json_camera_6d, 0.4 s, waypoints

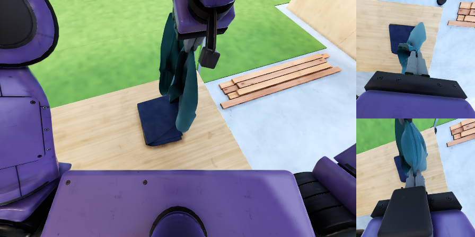R 31 -185 331, -11 -4 99, 97 -20 10, 6. L 1 -309 372, -3 33 95, 97 -21 10, 4. Base. Head 0 64. Camera 733, 0 -44 -90
{"right": {"position": [0.031, -0.185, 0.331], "rotation": [-0.198, -0.978, -0.066, 0.973, -0.204, 0.104], "gripper": 0.006}, "left": {"position": [0.001, -0.309, 0.372], "rotation": [-0.228, -0.923, 0.311, 0.973, -0.207, 0.099], "gripper": 0.004}, "base": [0.000, 0.000, 0.000], "head": [-0.001, 1.120]}

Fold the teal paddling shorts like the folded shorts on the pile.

{"right": {"position": [0.031, -0.185, 0.331], "rotation": [-0.199, -0.978, -0.066, 0.973, -0.205, 0.104], "gripper": 0.005}, "left": {"position": [0.001, -0.309, 0.371], "rotation": [-0.229, -0.923, 0.310, 0.973, -0.208, 0.100], "gripper": 0.005}, "base": [0.000, 0.000, 0.000], "head": [0.000, 1.118]}
